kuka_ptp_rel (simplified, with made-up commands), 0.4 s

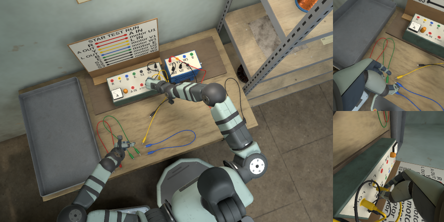R joints 111 4 17 85 -3 25 -82, 663 -114 954, 61 -34 -71, 49 87 0, 2, tips 13 29 105, 13 49 106, 6 38 53, -8 36 47. L joints 133 44 31 128 31 2 44, 428 150 1010, -7 -75 -65, -56 -51 65, 18, tips 12 -18 104, 13 -61 105, 6 -36 62, -8 -34 55. Torso joints 813. Base. Camera 206 81 2268, 20 -13 -97, -54 -84 0

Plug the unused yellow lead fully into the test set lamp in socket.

R: PTP_REL {A1 -0.93, A2 -1.02, A3 0.59, A4 -2.61, A5 0.92, A6 -1.39, A7 0.76}
R: GRIP(0.2)
